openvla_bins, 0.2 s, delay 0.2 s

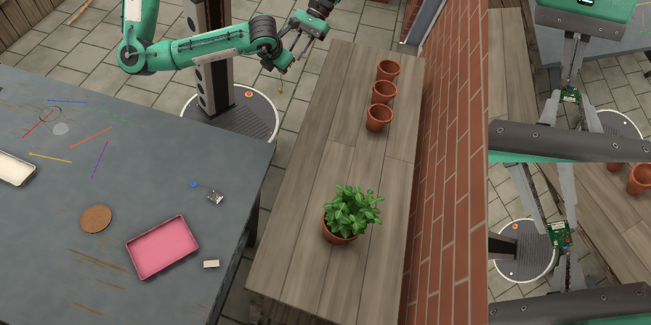R 121 -295 1044, 34 18 92, 72 58 -38, 3. L 158 -346 1050, -48 82 31, -73 -58 38, 29. Camera 902, 0 -55 -84

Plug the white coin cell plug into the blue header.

128 128 128 128 128 128 0 128 128 128 128 128 128 44
